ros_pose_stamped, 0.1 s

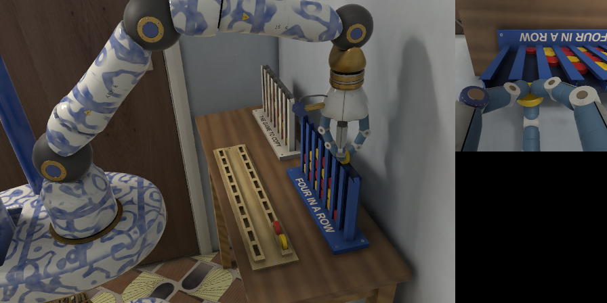R 607 -105 964, 1 0 -100, 50 87 0, 7, tips 0 -11 145, 9 3 144, -13 8 146. Base. Camera 287 -728 1425, 12 83 -54, 98 -20 -9
pose: {position: {x: 0.6068, y: -0.1048, z: 0.9635}, orientation: {x: 0.258, y: 0.966, z: -0.001, w: 0.004}}
gripper: {position: 0.0072}
thumb: {thumb_x: 0.0000, thumb_y: -0.0107, thumb_z: 0.1446}
index: {index_x: 0.0089, index_y: 0.0028, index_z: 0.1438}
middle: {middle_x: -0.0127, middle_y: 0.0076, middle_z: 0.1464}
base: {forward: 0.0000, left: 0.0000, turn_left: 0.000}

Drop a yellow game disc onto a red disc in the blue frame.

pose: {position: {x: 0.6067, y: -0.1049, z: 0.9635}, orientation: {x: 0.258, y: 0.966, z: -0.001, w: 0.005}}
gripper: {position: 0.0000}
thumb: {thumb_x: 0.0000, thumb_y: -0.0072, thumb_z: 0.1430}
index: {index_x: 0.0047, index_y: 0.0044, index_z: 0.1426}
middle: {middle_x: -0.0057, middle_y: 0.0016, middle_z: 0.1424}
base: {forward: 0.0002, left: 0.0000, turn_left: 0.000}
